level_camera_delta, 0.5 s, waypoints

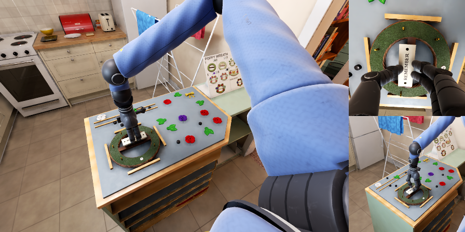R -208 598 499, 0 100 1, 47 1 -88, 19, tips 0 -20 177, 15 21 179, -15 21 178. Base. Camera 681, 0 68 73, 100 0 0

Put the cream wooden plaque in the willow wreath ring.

R500505489499500499485t500515494i500488496m500489496
